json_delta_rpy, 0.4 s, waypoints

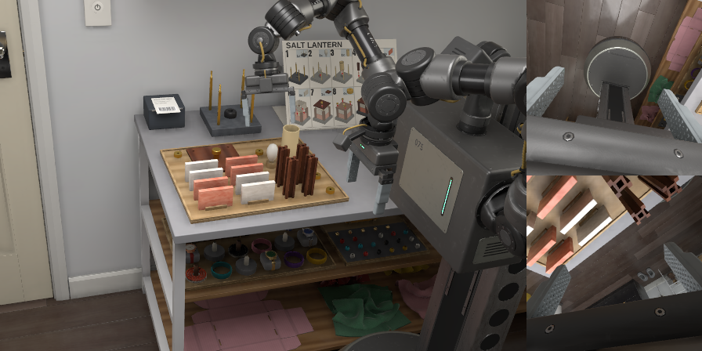R 393 -370 229, -3 39 -92, -90 39 19, 110. L 370 112 307, 0 0 -100, 0 -100 0, 110. Base. Camera 967 1039 982, -32 -79 -52, -94 33 8

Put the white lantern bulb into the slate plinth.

{"right": {"position": {"x": -17.3, "y": -32.1, "z": -24.8}, "rotation": {"roll": -6.2, "pitch": -0.1, "yaw": -0.8}, "grip": 0.64}, "left": {"position": {"x": 0.1, "y": 0.2, "z": -0.1}}, "base": {"forward": -0.2, "left": 0.0, "turn_left": 0.0}}
